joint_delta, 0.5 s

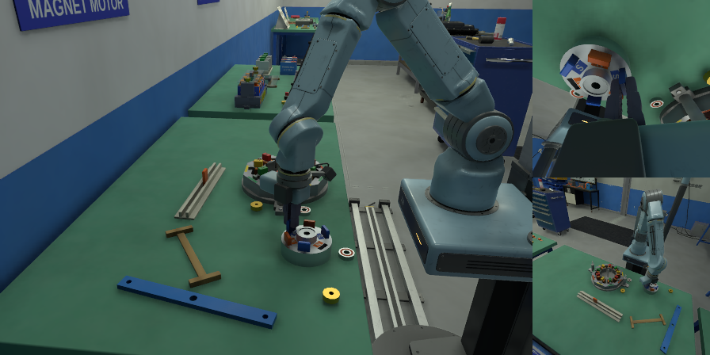R joints -9 36 22 116 -34 37 -14, 467 201 60, 0 0 -100, 80 -60 0, 6. Torso joints 542. Base. Camera 450 920 498, 9 -90 -43, -99 -10 1

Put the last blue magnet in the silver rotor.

R492514490502496482513494 B500500500
